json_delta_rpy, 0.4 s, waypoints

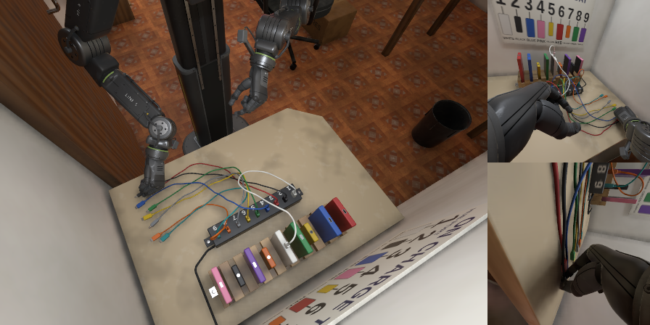R 295 -437 10, -7 -80 -60, 100 -9 1, 0, tips 11 31 105, 13 47 106, 6 37 54, -8 35 48, -18 35 43. L 313 -116 204, -19 -72 -66, -98 17 10, 11, tips 13 -23 105, 13 -56 105, 6 -36 62, -9 -34 56, -18 -33 50. Base. Camera 671 -340 759, -35 25 -90, 57 82 1

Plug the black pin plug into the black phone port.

{"right": {"position": {"x": -0.6, "y": -0.8, "z": 17.6}, "rotation": {"roll": 0.2, "pitch": 0.3, "yaw": 0.0}, "thumb": {"thumb_x": 3.0, "thumb_y": 9.9, "thumb_z": -3.0}, "index": {"index_x": 1.8, "index_y": -12.1, "index_z": -3.9}, "middle": {"middle_x": 0.0, "middle_y": 0.8, "middle_z": -0.8}, "ring": {"ring_x": 0.0, "ring_y": 0.1, "ring_z": -0.1}, "little": {"little_x": 0.2, "little_y": 0.1, "little_z": -0.4}}, "left": {"position": {"x": -0.4, "y": -0.5, "z": 0.3}, "thumb": {"thumb_x": 0.8, "thumb_y": 0.1, "thumb_z": 0.0}, "index": {"index_x": -0.1, "index_y": 0.1, "index_z": -0.1}, "middle": {"middle_x": 0.0, "middle_y": -0.1, "middle_z": 0.2}, "ring": {"ring_x": 0.0, "ring_y": 0.0, "ring_z": -0.1}, "little": {"little_x": 0.2, "little_y": 0.0, "little_z": 0.1}}}
